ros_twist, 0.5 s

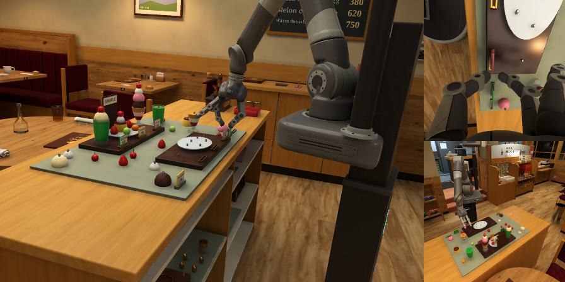R 488 -164 99, 11 2 -99, 96 24 12, 15, tips 0 -20 175, 30 117 163, 0 18 178, -30 117 163. Base. Camera -181 1108 444, 48 -83 -29, -85 -52 7

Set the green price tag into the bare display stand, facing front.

twist: {linear: {x: 0.057, y: -0.167, z: 0.000}, angular: {x: 0.00, y: 0.00, z: 0.00}}
gripper: {position: 0.015}
thumb: {thumb_x: 0.000, thumb_y: 0.000, thumb_z: 0.000}
index: {index_x: 0.000, index_y: 0.005, index_z: -0.002}
middle: {middle_x: 0.000, middle_y: 0.000, middle_z: 0.000}
ring: {ring_x: 0.000, ring_y: 0.005, ring_z: -0.002}
cmd_vel: {linear: {x: 0.000, y: 0.000}, angular: {z: 0.000}}
